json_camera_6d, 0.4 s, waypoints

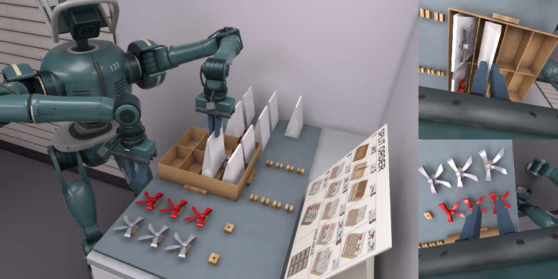R -194 101 908, -1 83 56, -92 -22 32, 24. L 17 -23 1052, -1 83 56, -92 -23 32, 7. Base. Camera 778, 1 -83 -55
{"right": {"position": [-0.194, 0.101, 0.908], "rotation": [-0.386, 0.518, -0.763, -0.922, -0.221, 0.316], "gripper": 0.024}, "left": {"position": [0.017, -0.023, 1.052], "rotation": [-0.394, 0.509, -0.765, -0.919, -0.226, 0.323], "gripper": 0.007}, "base": [0.000, 0.000, 0.000]}

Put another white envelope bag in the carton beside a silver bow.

{"right": {"position": [-0.193, 0.102, 0.908], "rotation": [-0.387, 0.508, -0.769, -0.922, -0.225, 0.316], "gripper": 0.024}, "left": {"position": [0.016, 0.018, 1.081], "rotation": [-0.385, 0.507, -0.771, -0.923, -0.222, 0.315], "gripper": 0.007}, "base": [0.000, 0.000, 0.000]}
